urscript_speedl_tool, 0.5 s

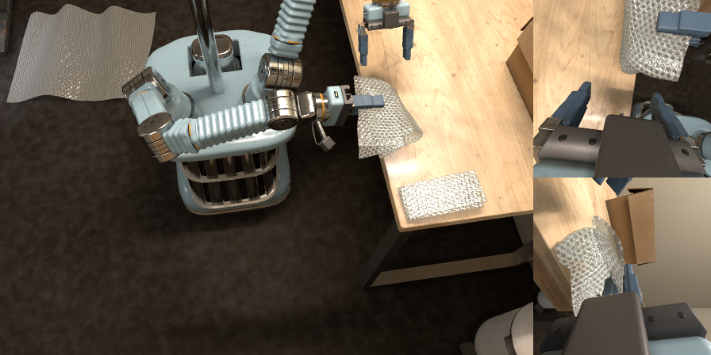R 216 967 605, 98 14 14, 14 -99 2, 9. L 247 967 736, 7 82 -57, -99 0 -13, 94. Camera 1930, -3 91 40, 100 4 0

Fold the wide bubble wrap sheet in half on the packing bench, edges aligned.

speedl(in_tool([0.000, -0.003, 0.047, -0.01, -0.01, 0.07]), a=5) # right
rq_move(240) # right
speedl(in_tool([-0.008, 0.001, 0.028, -0.01, 0.08, -0.01]), a=5) # left
rq_move(1) # left
